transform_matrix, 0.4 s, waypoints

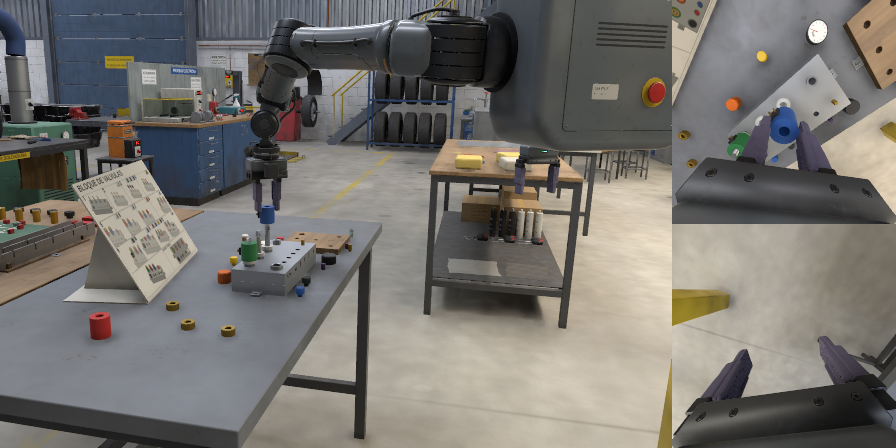R 518 -289 205, 0 0 -100, 0 100 0, 94. L 583 459 176, 0 0 -100, 15 -99 0, 37. Base. Camera -891 730 485, 93 -29 -23, -29 -96 2
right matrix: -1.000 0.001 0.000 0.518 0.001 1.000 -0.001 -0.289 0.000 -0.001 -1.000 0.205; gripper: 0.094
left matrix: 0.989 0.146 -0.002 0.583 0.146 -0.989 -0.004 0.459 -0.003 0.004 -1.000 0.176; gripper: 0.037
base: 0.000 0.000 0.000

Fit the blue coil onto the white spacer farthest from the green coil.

right matrix: -1.000 0.001 0.000 0.518 0.001 1.000 0.000 -0.289 0.000 0.000 -1.000 0.205
left matrix: 0.990 0.139 -0.002 0.582 0.139 -0.990 -0.004 0.459 -0.002 0.004 -1.000 0.166; gripper: 0.033
